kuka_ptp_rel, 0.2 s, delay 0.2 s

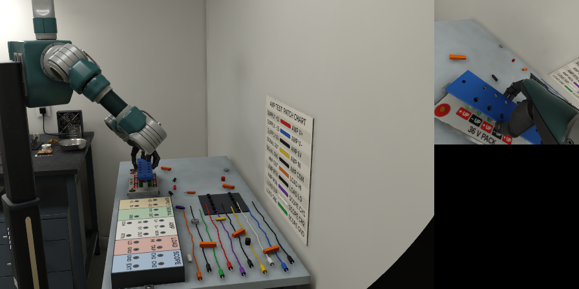R joints 37 34 -84 122 6 -105 108, 377 -55 93, -1 1 -100, 88 -47 -2, 54, tips 15 11 124, 23 81 125, 6 81 125, -10 43 55, -22 42 51. Torso joints 890. Base. Camera -447 -1554 627, 61 75 -26, 78 -63 -1

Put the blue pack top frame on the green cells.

PTP_REL {A1 -0.36, A2 0.03, A3 -0.18, A4 -0.58, A5 -0.42, A6 0.66, A7 0.12}
GRIP(39.7)
